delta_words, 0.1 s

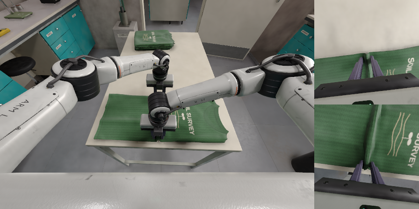R 5 528 189, 0 100 0, 100 0 -4, 29. L 14 528 416, 0 100 0, 100 0 -4, 29. Base. Head 0 55. Camera 1345, 0 82 58, 100 0 0

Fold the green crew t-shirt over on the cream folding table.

R right 1 down 3 tipaway 0 close 7 L left 1 down 3 tipaway 0 close 6 B500500500
